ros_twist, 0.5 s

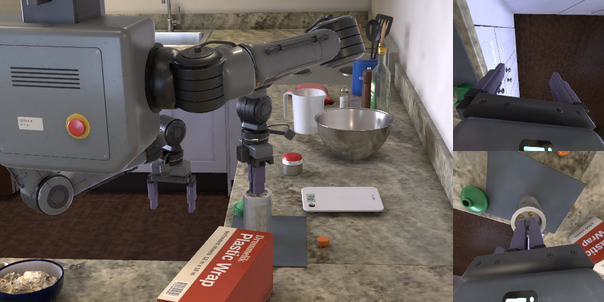R 443 -257 145, 0 -1 -100, -77 -64 1, 10. L 464 -23 68, 0 0 -100, 0 100 0, 94. Camera -1264 -662 861, 91 26 -33, 26 -96 -3

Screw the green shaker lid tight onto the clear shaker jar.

right_twist: {linear: {x: 0.000, y: 0.000, z: 0.004}, angular: {x: 0.00, y: 0.00, z: 0.00}}
right_gripper: {position: 0.024}
left_twist: {linear: {x: 0.004, y: -0.002, z: 0.002}, angular: {x: -0.01, y: -0.01, z: -0.04}}
left_gripper: {position: 0.094}
